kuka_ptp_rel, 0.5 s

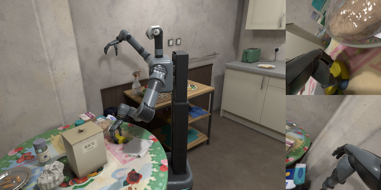R joints 9 81 39 124 91 -87 18, 470 -369 500, 22 3 -97, 93 28 22, 85, tips 16 -5 124, 28 97 125, 6 97 125, -17 98 121. L joints 21 58 -74 121 9 -98 109, 392 252 -28, -19 21 -96, -78 -62 2, 29, tips 17 -17 124, 25 -63 125, 6 -62 125, -14 -58 121. Torso joints 685. Base. Camera 166 1398 762, 1 -93 -37, -100 1 -5

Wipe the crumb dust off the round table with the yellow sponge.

R: PTP_REL {A1 -0.03, A2 -0.09, A3 0.15, A4 0.01, A5 0.02, A6 -0.11, A7 -0.04}
R: GRIP(85.2)
L: PTP_REL {A1 2.07, A2 -0.18, A3 2.58, A4 -4.38, A5 2.75, A6 3.20, A7 -3.35}
L: GRIP(14.4)
L: SET_ring({ring_x -0.1, ring_y -1.1, ring_z 0.9})
